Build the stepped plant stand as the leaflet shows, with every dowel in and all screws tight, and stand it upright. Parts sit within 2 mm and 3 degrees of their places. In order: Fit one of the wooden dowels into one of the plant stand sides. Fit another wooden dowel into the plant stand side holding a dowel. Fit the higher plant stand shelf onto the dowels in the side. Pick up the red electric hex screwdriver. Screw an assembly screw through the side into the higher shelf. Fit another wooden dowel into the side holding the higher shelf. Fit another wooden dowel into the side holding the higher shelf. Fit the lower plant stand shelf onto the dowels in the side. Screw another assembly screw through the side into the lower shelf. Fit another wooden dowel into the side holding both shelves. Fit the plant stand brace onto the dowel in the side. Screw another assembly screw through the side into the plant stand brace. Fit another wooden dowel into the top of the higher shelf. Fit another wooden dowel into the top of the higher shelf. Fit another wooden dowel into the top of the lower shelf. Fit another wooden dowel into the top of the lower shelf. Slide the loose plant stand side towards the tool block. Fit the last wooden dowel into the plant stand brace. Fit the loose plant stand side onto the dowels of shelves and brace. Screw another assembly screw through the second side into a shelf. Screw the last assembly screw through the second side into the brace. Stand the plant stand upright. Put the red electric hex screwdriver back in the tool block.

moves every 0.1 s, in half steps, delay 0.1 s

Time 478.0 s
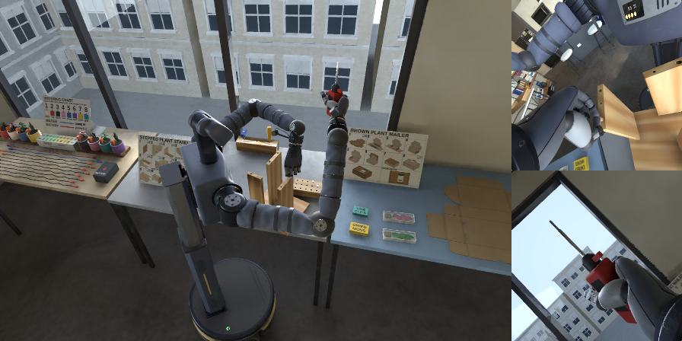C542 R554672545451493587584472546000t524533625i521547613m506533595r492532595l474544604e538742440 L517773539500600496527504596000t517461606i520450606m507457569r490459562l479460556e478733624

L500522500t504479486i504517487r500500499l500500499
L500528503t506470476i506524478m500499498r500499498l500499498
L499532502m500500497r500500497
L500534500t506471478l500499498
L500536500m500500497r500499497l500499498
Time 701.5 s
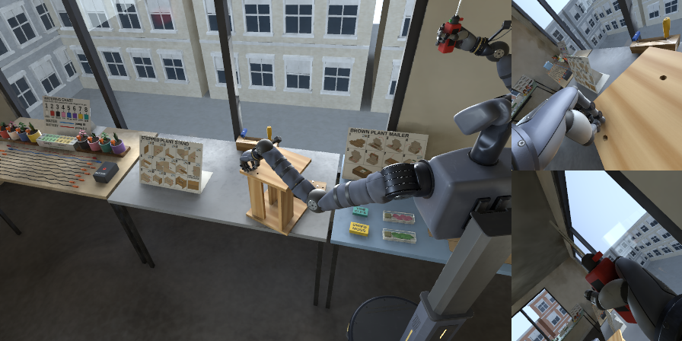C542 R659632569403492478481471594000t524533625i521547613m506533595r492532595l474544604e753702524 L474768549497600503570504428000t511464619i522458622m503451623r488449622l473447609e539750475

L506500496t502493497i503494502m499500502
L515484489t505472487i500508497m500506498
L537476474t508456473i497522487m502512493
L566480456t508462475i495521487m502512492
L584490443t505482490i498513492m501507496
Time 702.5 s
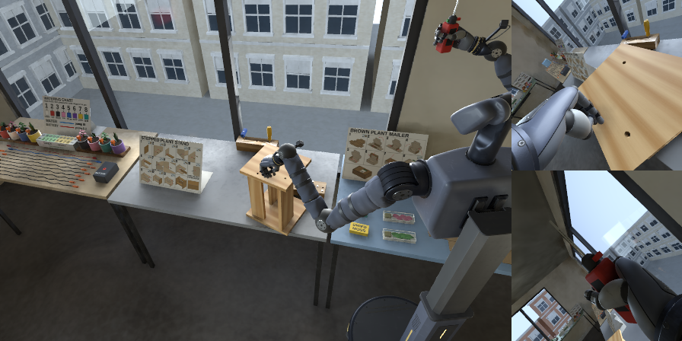C542 R657632570403493478481472594000t524533625i521547613m506533595r492532595l474544604e753702524 L499764532499600501570501428000t511442610i519460620m502452624r488449622l473447609e549765459

L537516474t498526512i504489504m500496502
L517524490t497522509
L503522499i501494502
Lt500497499i499503499m500501500
L500514500t504473487i496515493m501507497
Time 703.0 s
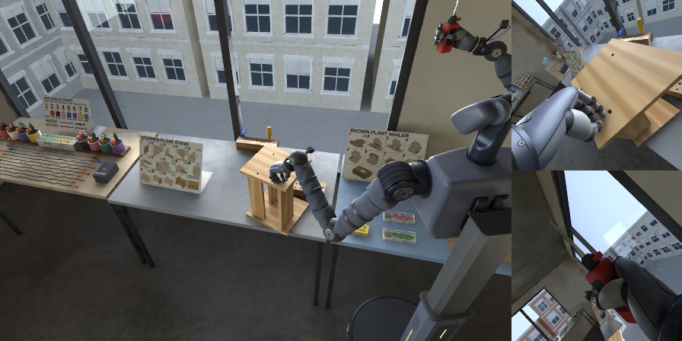C542 R658632570403493478481472594000t524533625i521547613m506533595r492532595l474544604e753702524 L508768526499600501570501428000t512463622i525450624m503450624r488449622l473447609e555769454

Lt508457471i495524487m502512493
Lt509460470i498524485m502513492
L501514498t511462472i503525485m502513493
L502520501i501524486
L502526501t511464474
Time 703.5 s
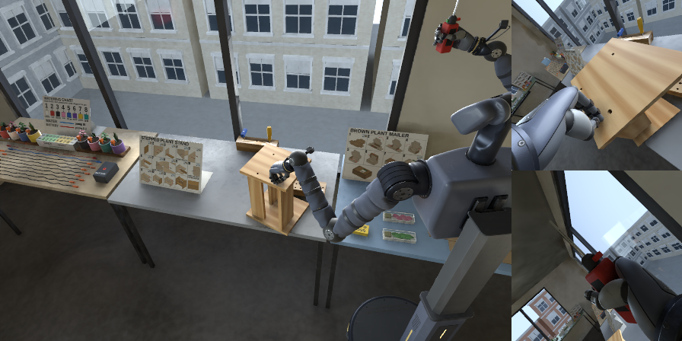C542 R657632570403493478481472594000t524533625i521547613m506533595r492532595l474544604e753702524 L507768526499600501570501428000t511454619i520456621m504450623r488449622l473447609e555769453

L502530501i499521487
L502536501i499521486
L502540501t509469479i500517489m500512495
L502544501t508475484i500513493m500509497
L502546501t507482490i501508496m499506499
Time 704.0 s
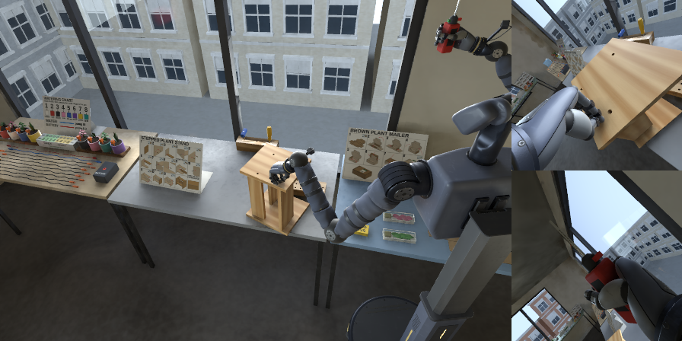C542 R658632569403492478481472594000t524533625i521547613m506533595r492532595l474544604e753702524 L507769525498600502570503429000t512454619i520458622m506451623r488449622l473447609e555770453

L503548503t506489494i502504499m498504501
L500550500t506496498i504499502m500501502
Lt505504501i505494504m500498504
L500550500t503510503i503489505m499495505
Lt502509502i504488505
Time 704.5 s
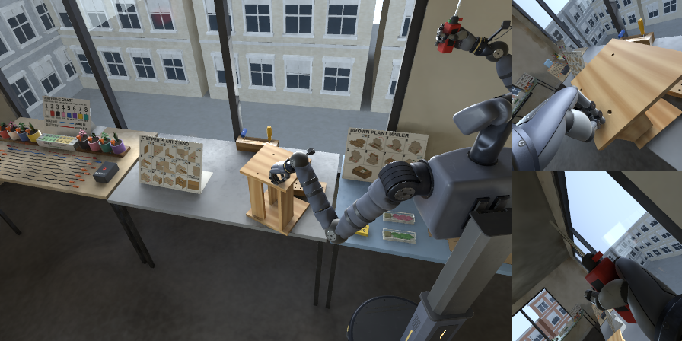C542 R658632569403492478481472594000t524533625i521547613m506533595r492532595l474544604e753702524 L507769526497600502570503428000t511459619i521461621m503452622r488449622l473447609e556770453

Lt504497499i503493503m499498503
Lt507476489i499505497m500504500
L500538500t510460474i499514490m501510496
L501514498t511459472i499517488m501510496
L505496509t512461473i501517488m501512495
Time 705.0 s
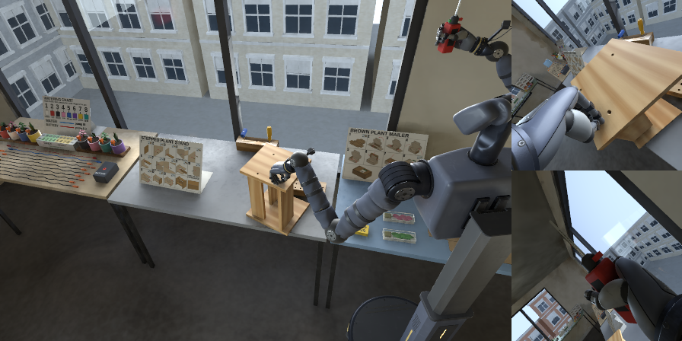C542 R659632569403492478481472594000t524533625i521547613m506533595r492532595l474544604e753702524 L507769526498600502570503428000t510457619i519460621m504451622r488449622l473447609e555770453

L509490521t511462474
Li499517488m496515491
L506496507m498517490
Lt512468476i499514490m499519489
Lt510472481i500512492m499518490
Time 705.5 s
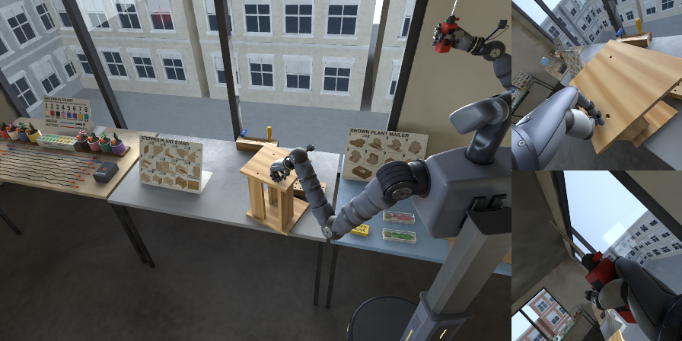C542 R657632571403493478481472594000t524533625i521547613m506533595r492532595l474544604e753702524 L509767528500600500570500428000t510449617i520463619m506446627r488449622l473447609e554769456

L497500497t509478487i500508494m499516491
Lt507485493i501504497m499514493
Lt506491497i501500499m498511494
Lt504498500i503496501m496509496
Lt505505503i503493503m502507497
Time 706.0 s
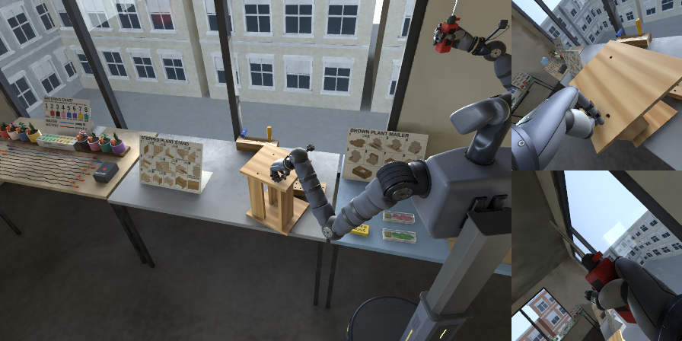C542 R657632570403493478481472594000t524533625i521547613m506533595r492532595l474544604e753702524 L509767528500600500570500428000t509450618i520462619m502446627r488449622l473447609e554769456

Lt503513506i502489505m502504498
Lt502513505
Li501493503
hold
hold
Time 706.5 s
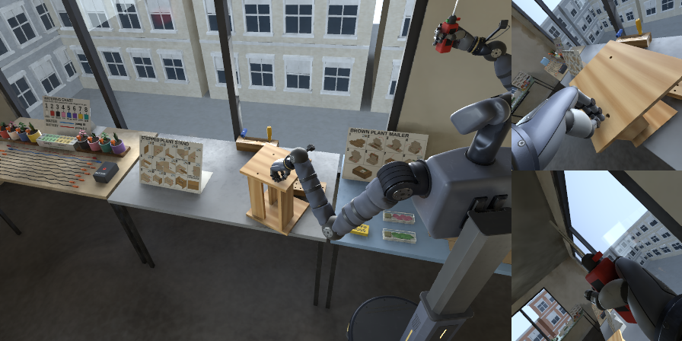C542 R657632570403493478481472594000t524533625i521547613m506533595r492532595l474544604e753702524 L509767528500600500570500428000t511457621i522453623m504448626r488449622l473447609e554769456

hold
Lm500501500
Lt503484494i499508497m500505498
L500506500t506465481i497519491m501511494
L500512500t509454467i496526485m501515491
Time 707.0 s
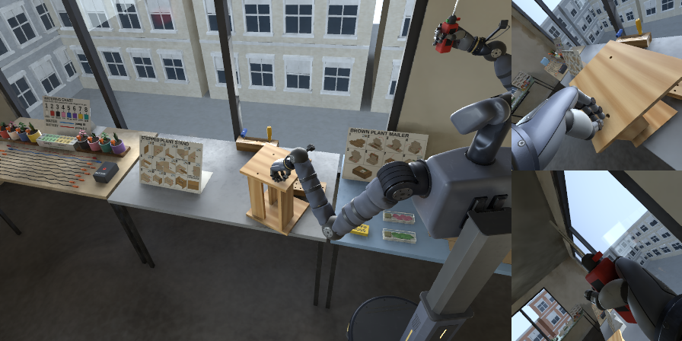C542 R657632570403493478481472594000t524533625i521547613m506533595r492532595l474544604e753702524 L509767528500600500570500428000t513457621i523453623m504451625r488449622l473447609e554769455

L501516498t508463473i497522487m501512492
L501516498t507472481i500519489m500510494
L501522498t505479487i501513493m500508496
L500526500t504487492i502508496m499506498
L498532499t503494496i504504499m499503500
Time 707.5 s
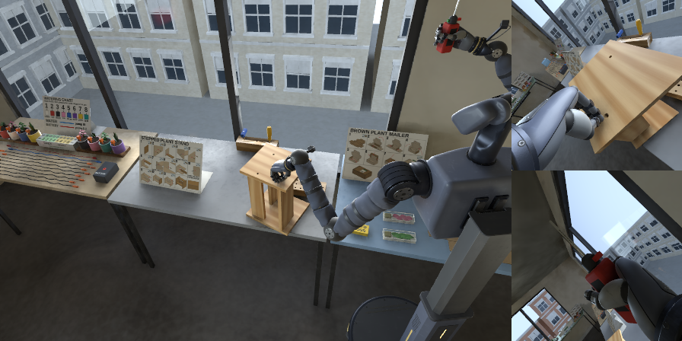C542 R658632570403492478481472594000t524533625i521547613m506533595r492532595l474544604e753702524 L509768528499600501570502428000t511455619i520455623m504451623r488449622l473447609e555769455

L499538497t503502500i504499501m499500502
L500540496t500511503i501491505m499496504
L499544497t500511503i501490504
L497546497i502491504
hold
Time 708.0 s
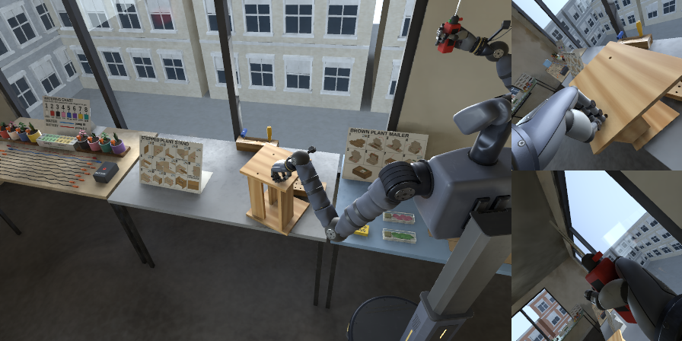C542 R659632569403492478481471594000t524533625i521547613m506533595r492532595l474544604e753702524 L509768528498600503570503428000t511462620i522457623m503452623r488449622l473447609e556770454

Lt502502501i502493503m500497503
Lt505479492i500504498m501503500
L497538497t508462478i499514491m501509497
L497512497t510457470i497518487m501511494
L495490507t510461472i497517488
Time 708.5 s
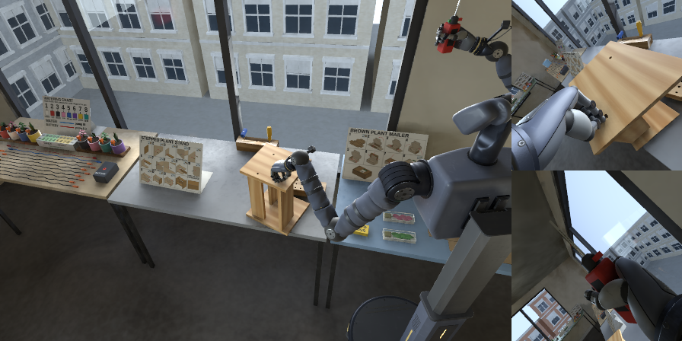C542 R658632569403492478481472594000t524533625i521547613m506533595r492532595l474544604e753702524 L509769529499600502570502428000t512454618i521458622m502453622r488449622l473447609e555770454

L480482539t510465474i499519487
L479482546m500514493
L492490525t510465474m498516492
Li499519487
Li499519488
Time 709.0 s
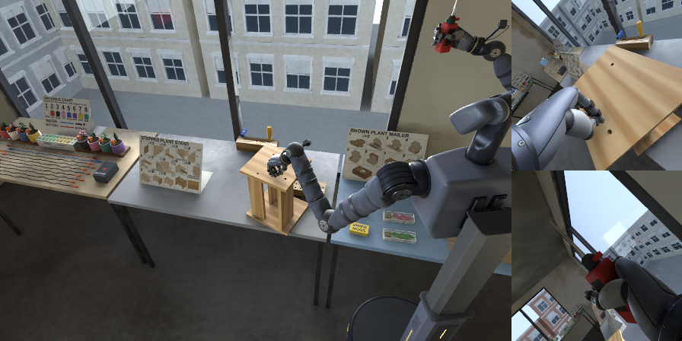C542 R657632570403493478481472594000t524533625i521547613m506533595r492532595l474544604e753702524 L506766535500600500570500428000t512452618i520459621m505448625r488448622l473447609e551766461

Lt508470478i500516490m499514492
Lt506476484i501512494m499512494
Lt505482489i502508497m498509496
Lt504489493i503504499m498507497
Lt504496497i505500500m501504499
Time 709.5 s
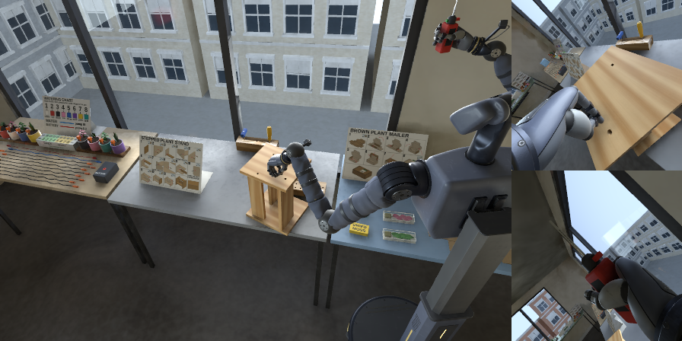C542 R657632570403493478481472594000t524533625i521547613m506533595r492532595l474544604e753702524 L506766535500600500570500428000t509453618i518458623m502449625r488449622l473447609e551766461

Lt503504500i506496501m501502500
L501504498t500511502i502491503m501500501
L500510500
L498514499t500508503
L498514499t502486495i499508497m501505497
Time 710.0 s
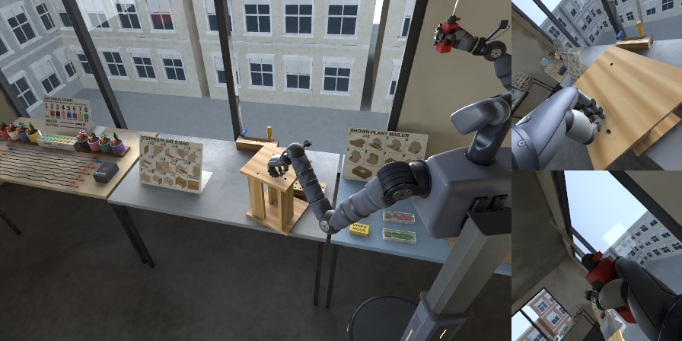C542 R657632570403493478481472594000t524533625i521547613m506533595r492532595l474544604e753702524 L506767535500600500570500428000t511462620i524450625m503449626r488449622l473447609e552766461

L501514498t506465482i497520490m501511493
L502518496t509456470i495526485m501514491
L502522496t508464475i497520488m502512493
L499526497t507472482i501516491m502510496
L500532500t505479486i502511495m500509497
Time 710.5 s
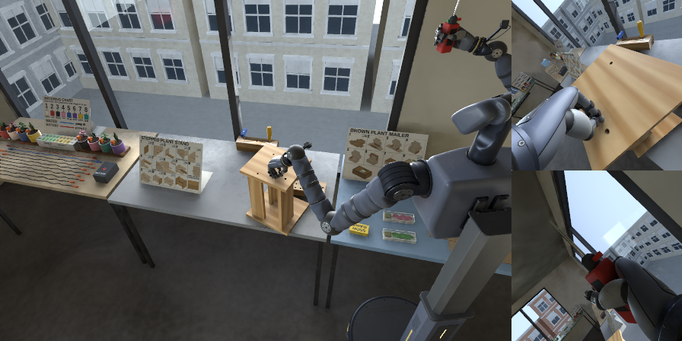C542 R658632569403492478481472594000t524533625i521547613m506533595r492532595l474544604e753702524 L506768535499600501570502428000t511452618i519457622m503450623r488449622l473447609e553767460

L498536499t504486491i501508497m501506499
Lt503493495i505502500m502503501
L498538499t502500498i506496501m501501502
Lt501508501i507491503m500498503
Lt499510502i504489504m499497504
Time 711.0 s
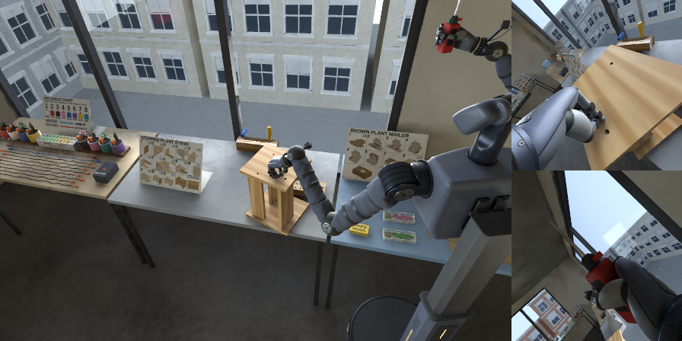C542 R658632569403492478481472594000t524533625i521547613m506533595r492532595l474544604e753702524 L506769535498600502570503428000t511456617i522460622m503451622r488449622l473447609e553767460

L503534499m499496505
L501514498t499507502i505488504
L501494503
L497488533t501495499i501498501m500499502
L496486568t505473489i498511495m501506496
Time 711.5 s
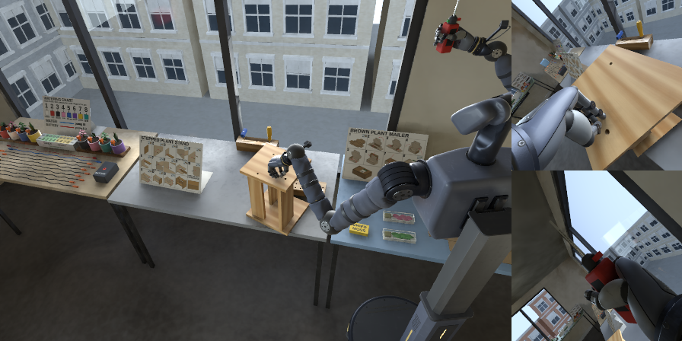C542 R657632570403493478481472594000t524533625i521547613m506533595r492532595l474544604e753702524 L506767538500600500570500428000t510464619i525452625m502449627r488449622l473447609e552766463

L499490588t509457475i496522488m502514491
L500494595t508461473i495521487m502514491
L497496596t505474482i498513492m501514492
L495498597t504484490i501511493m498515492
L493500597t504492496i502506496m497513493
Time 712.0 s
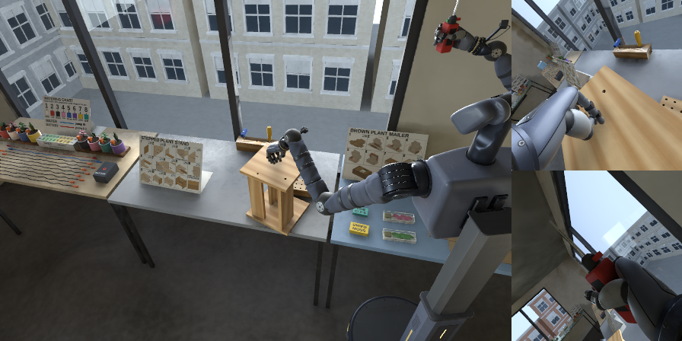C542 R657632570403493478481472594000t524533625i521547613m506533595r492532595l474544604e753702524 L505766563501600499570499428000t510446613i519460621m509445627r488449622l473447609e550756482

L494500595t503498501i504502499m495510495
L497504576t503505504i505497501m501508496
L500510554t503512507i506493503m501505498
L501520529t501518508i503489504m501504498
L501528509i501492503
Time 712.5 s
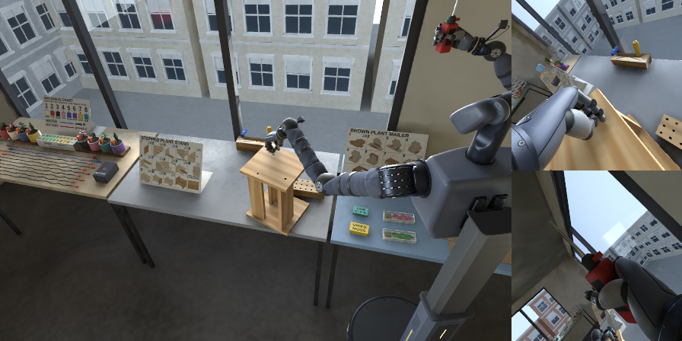C542 R657632570403493478481472594000t524533625i521547613m506533595r492532595l474544604e753702524 L504767581500600500570500428000t509451617i524456622m502447627r488449622l473447609e552748495

R496498498 L500528500i499496502
Lt500496499i498503499m500501500
Lt504473487i496514493m501507497
Lt509457472i496524486m501512493
Lt510457469i497524485m502513493
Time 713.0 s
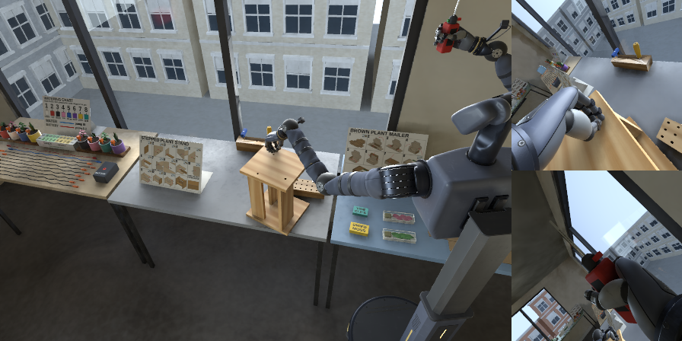C542 R658632570403493478481472594000t524533625i521547613m506533595r492532595l474544604e753702524 L503768581499600501570501428000t510457620i519455622m504451623r488449622l473447609e552748495

L503526497t511460471i500523486
L504532500t510462473
L501538498t511464474i499517489
L501544498
L501548498t511466475i499515490m501514494
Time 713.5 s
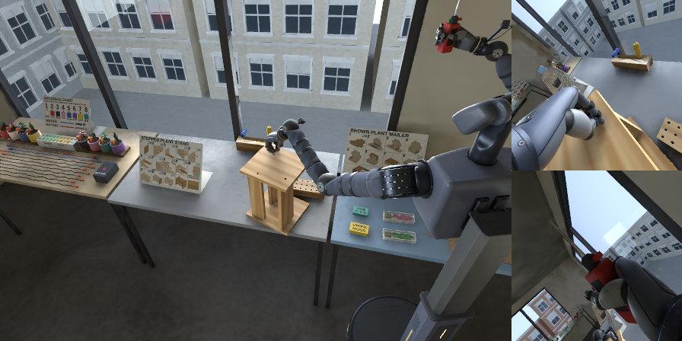C542 R658632569403492478481472594000t524533625i521547613m506533595r492532595l474544604e753701524 L504768581498600502570502428000t511453619i520461620m504450623r488449622l473447609e552748495

L501552498t509472481i500512493m501511497
L501556498t508478486i501508496m500508498
L501558498t507486491i501505498m499506500
L500560496t506493495i503501500m501502502
L500562496t506500500i505495503m500500504
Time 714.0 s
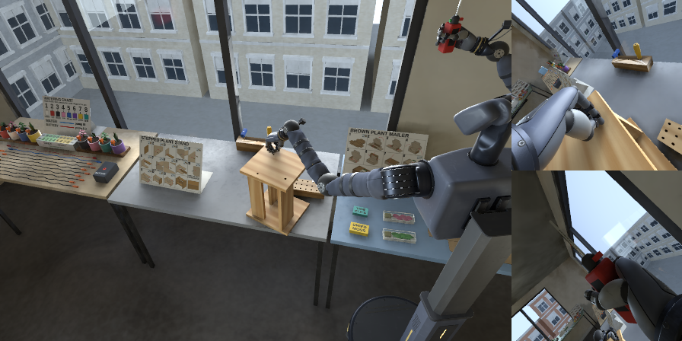C542 R659632569403492478481471594000t524533625i521547613m506533595r492532595l474544604e753702524 L504769582497600503570504428000t510455618i519461621m502451622r488450621l473447609e553748495

Lt505508502i506490504m500497505
Lt503510503i505488505m499495506
hold
Lt503508502i505488505
L500558496t502507502
L500538496
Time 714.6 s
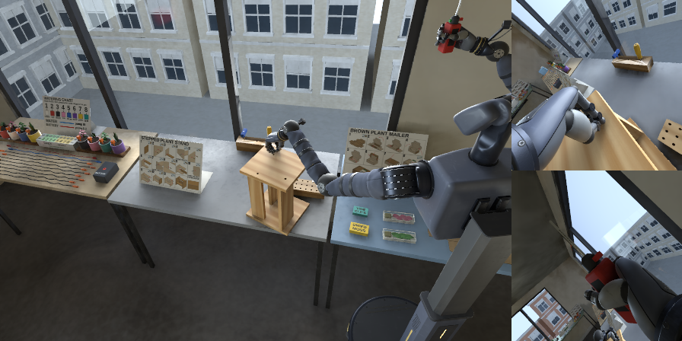C542 R659632569403492478481471594000t524533625i521547613m506533595r492532595l474544604e753702524 L504769582498600503570504428000t511460619i521461621m503451622r488450622l473447609e553748495

L500514496t502507502
L489498485i505490504
L473486470t502495499i501498501m500499502
L452484448t504473488i495514493m501505497
L438488429t508457474i495524487m502514492
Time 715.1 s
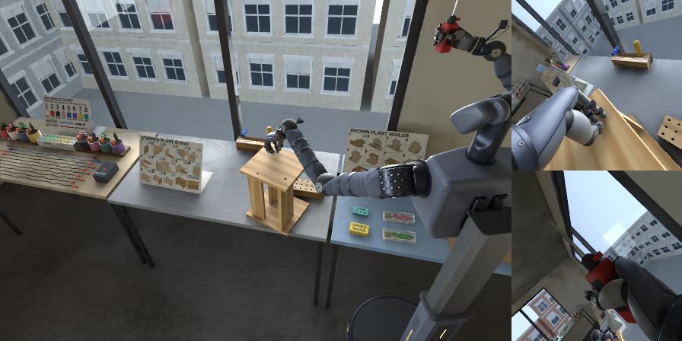C542 R657632571403493478481472594000t524533625i521547613m506533595r492532595l474544604e753702524 L500767578500600500570500428000t513463620i525451625m502448626r488449622l473447609e549748492

L431496420t508460472i498525484m502514491
L429498421t508468478i504522487m500511493
L429500426t507475484i504517491m496509495
L431502426t506483490i503511495m496508496
L443506438t505491494i505506498m495505497
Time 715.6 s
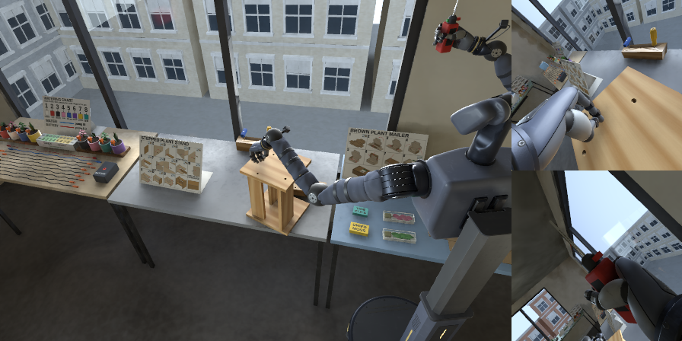C542 R657632570403493478481472594000t524533625i521547613m506533595r492532595l474544604e753701524 L482766557500600500570500428000t509453617i518455623m505449626r488449622l473447609e540749479

L459512453t505499498i507502500m501503499
L478520474t504506501i507497501m501501500
L493524491t501514504i502491503m501500500
L501522498m500499501
L503522499t501501501i499499500m500500501
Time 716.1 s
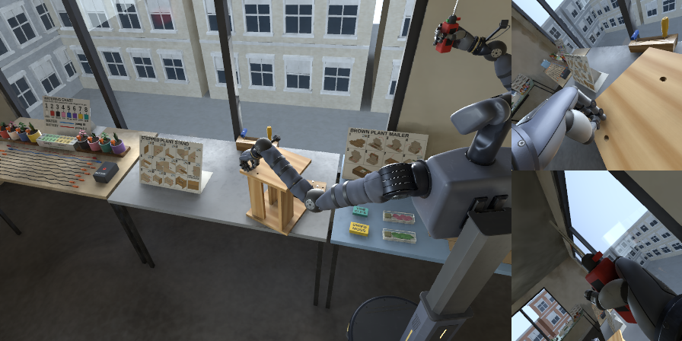C542 R658632570403493478481472594000t524533625i521547613m506533595r492532595l474544604e753701524 L474768549499600501570501428000t512462618i525452625m503450625r488449622l473447609e538749475

Lt505475490i497512495m501507497
Lt508457475i496523487m501513493
Lt508460474i495522487m501513493
L503522499t505472481i496515491m500510494
L503526499t503480487i499515492m498508496
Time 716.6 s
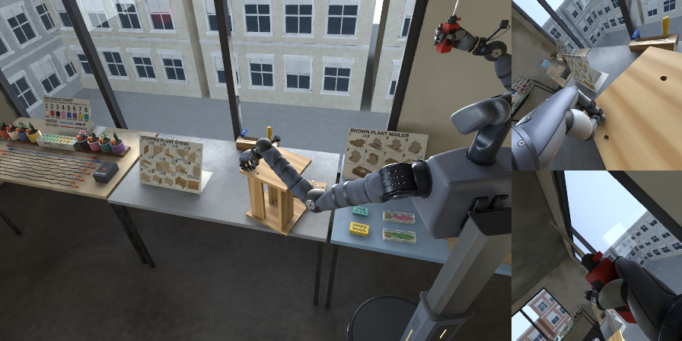C542 R658632570403493478481472594000t524533625i521547613m506533595r492532595l474544604e753702524 L474768549499600501570501428000t515450616i522454624m506452623r488449622l473447609e538749475

L500532500t502487492i500512495m498506498
L498538499t501495495i502507497m498504499
L495544496t502502499i505501500m500501501
L495550496t501509502i506496502m501499502
L499552497t498515504i503490504m500496504
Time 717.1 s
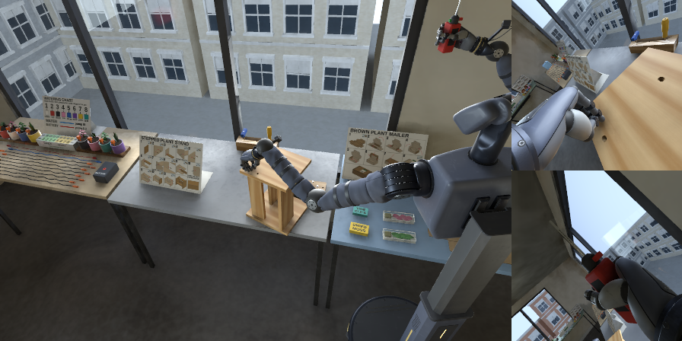C542 R659632569403492478481472594000t524533625i521547613m506533595r492532595l474544604e753702524 L474768549498600502570503428000t514452615i523458622m503453623r488449622l473447609e539750474

L501556498
L500558500
L498562499t497512503
hold
L498562499
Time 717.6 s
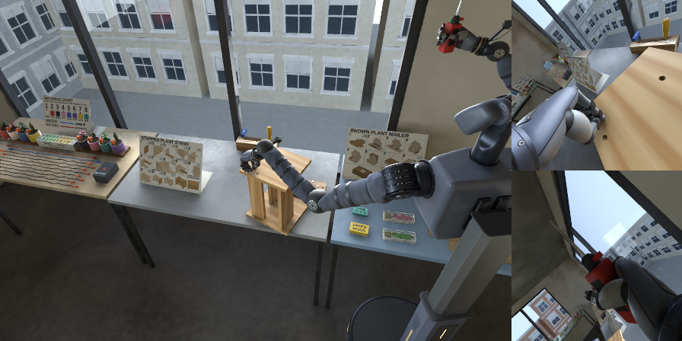C542 R659632569403492478481471594000t524533625i521547613m506533595r492532595l474544604e753702524 L474768549498600503570504428000t513457615i522457623m503453623r488449622l473447609e539750474

hold
hold
Lt502486496i502499500m500500501
Lt506466484i500510495m501506497
Lt509455471i498518488m501510494
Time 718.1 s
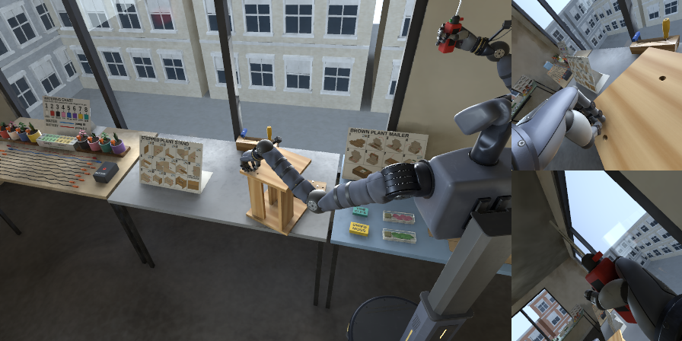C542 R659632569403492478481471594000t524533625i521547613m506533595r492532595l474544604e753702524 L474769549498600503570504429000t511462617i522458622m504454623r488449622l473447609e539750474

Lt507464477i500516491m501508496e503510488
Lt507472483i503509495m500507498e488502471
Lt506480489i502506498m498505500e474492457
Lt505488493i504500500m498503501e470484453
Lt505495496i505495502m501499503e471478456
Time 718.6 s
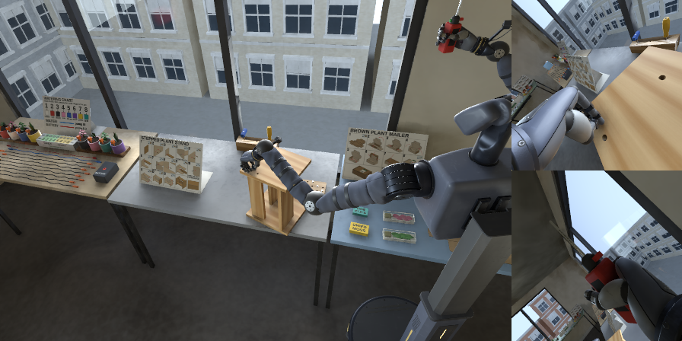C542 R659632569403492478481471594000t524533625i521547613m506533595r492532595l474544604e753702524 L474769549498600502570503428000t510457617i519461621m503452622r488449622l473447609e533746467

Lt504503500i506491504m500497505e471474460
L500558500t503510502i505486506m499494506e471470465
L500548500t502512503i505483507m498490507r499496501l499497501e478476474
L500532500t502519503i507473508m498479508r499490501l498487502e490488487
L500514500t502526503i506460508m497467507r499473501l498477501
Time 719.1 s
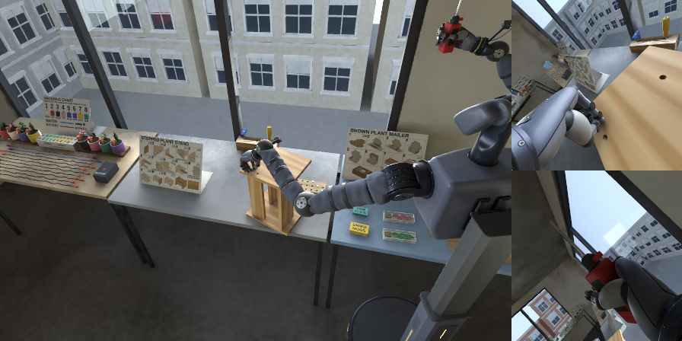C542 R659632569403492478481471594000t524533625i521547613m506533595r492532595l474544604e753702524 L474769549498600502570502428000t511464617i521460622m503452622r487448622l472446610e525737460

L497496501t501525502i506460507m499465505r500471499l500474500
L497478503t501516502i501466502m500474501l501482499
L498454504t501506502i496478496m502480498l502489498
L517436490506496496500i497492497m502494498
L549436470515490491500t501499501i498499497m501499499
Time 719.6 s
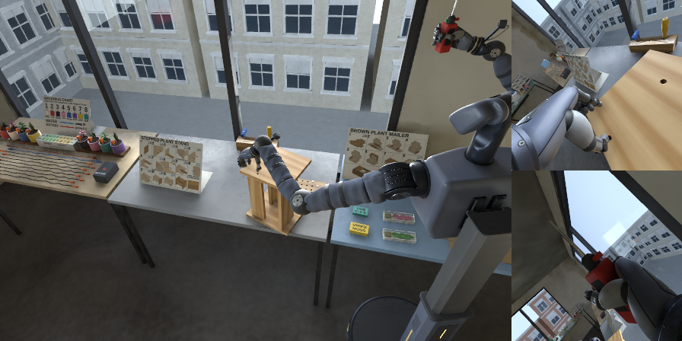C542 R656632571403493478481472594000t524533625i521547613m506533595r492532595l474544604e753701524 L474761549501600501570500429062t513491622i524414629m503414626r487417621l472417610e523733459

L574446457524488484500t501499501i499503499m500504500
L584458454527486481500i499503500
L586474457528488479500t501499501i499502500m500502500
L589486461528490479500
L594494465530490480500i499501499
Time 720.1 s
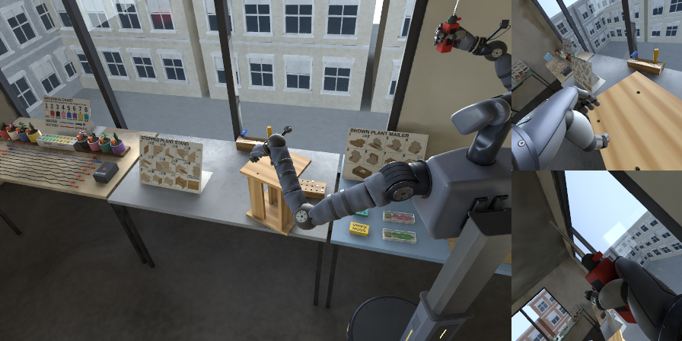C542 R657632570403493478481472594000t524533625i521547613m506533595r492532595l474544604e753702524 L495749540513596524578505437058t515490623i522417626m503416626r487417621l473415609e529746444

L598500466530492480500t500500501m500501500
L600508467531494478500t500499501m500501499e574574457
L599518469531494478500e584570452
L596528472531496478500e599570452
L595534474531498478500
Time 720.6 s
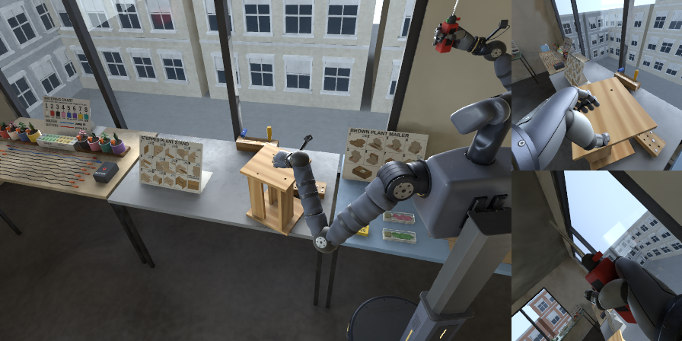C542 R657632570403493478481472594000t524533625i521547613m506533595r492532595l474544604e753701524 L521751532527581552583507445056t515489624i521418626m504417625r487417621l473415609e551766432

L594540476531500478500
L592544477532502479500
L592548477532502479500e615512415
L590554476531502478500e584478390
L584560474531502478500e557456383
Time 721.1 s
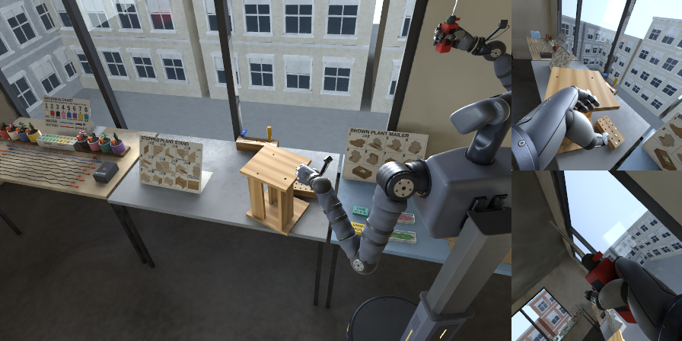C542 R657632570403493478481472594000t524533625i521547613m506533595r492532595l474544604e753702524 L547761527541556572584507447056t515488624i521417626m504417625r487417621l473415609e582773412

L579564476531502478500e525440391
L578568478530504475500e480430406
L578570478530506475500
L572576477530504475500e394434463
L566582475529504477500e379454505
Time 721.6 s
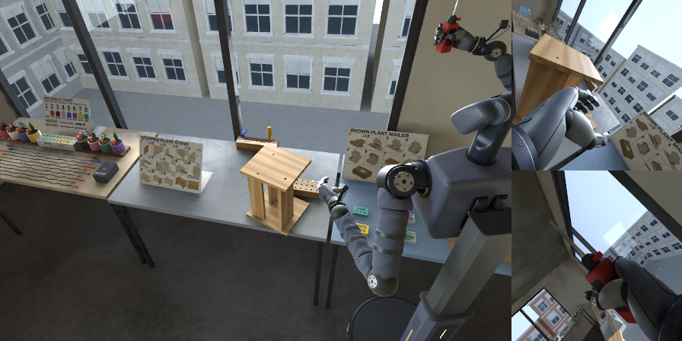C542 R657632570403493478481472594000t524533625i521547613m506533595r492532595l474544604e753702524 L569778522552525582584504445056t515488624i521417626m504417625r487417621l473415609e574756391

L560576475526504478500e405482532
L551562480523506481500e447506541
L536542486514504486500e478514532
L519516495507502494500e491508516
Le498502506
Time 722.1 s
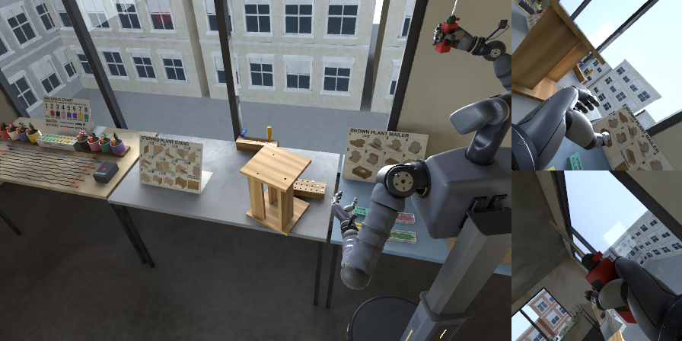C542 R657632570403493478481472594000t524533625i521547613m506533595r492532595l474544604e753702524 L583794517557500582582500443056t515488624i521417626m504417625r487417621l473415609e561756398

L500498500500502500500
L498500499
hold
B500500501
B499500506
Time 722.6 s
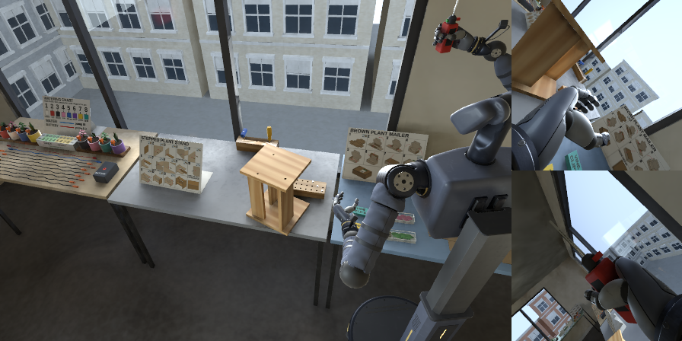C542 R657632570403493478481472594000t524533625i521547613m506533595r492532595l474544604e753702524 L583794517557500582582500443056t515488624i521417626m504417625r487417621l473415609e560755398

B499500512
B499500519
B498500525
L496500498 B497500532
R496498498 B496500538
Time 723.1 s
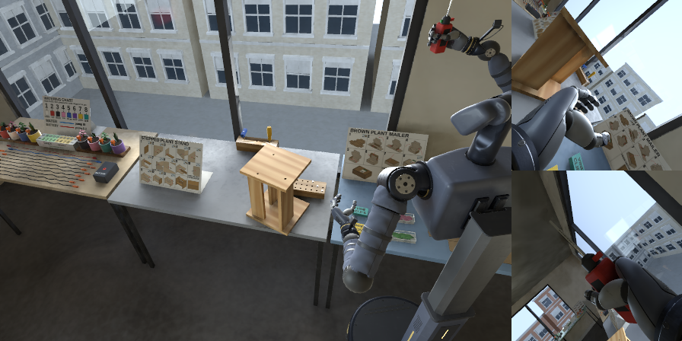C542 R648632569404493472475472593000t524533625i521547613m506533595r492532595l474544604e746702530 L578793511552500585585501448056t515488624i521417626m504417625r487417621l473415609e563755390

R497498496 B496500543
B496500548
B495500554
B494500559
R497498498 L499500497 B494500563
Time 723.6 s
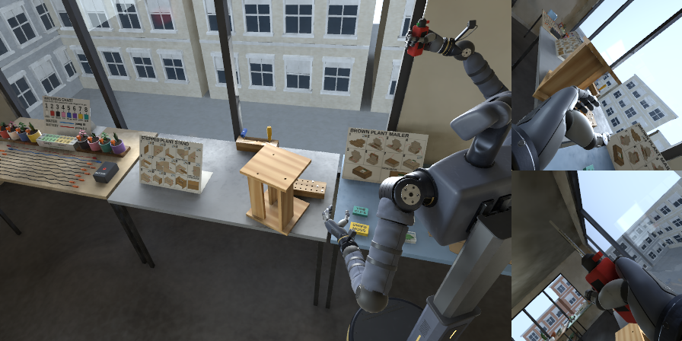C542 R624632564411493455459472587000t524533625i521547613m506533595r492532595l474544604e726701543 L565793494536500593593501464056t515488624i521417626m504417625r487417621l473415609e573755371

B494500567
L500500497 B494500571
B493499575
L500500500500498500500 B493499578
B493499580
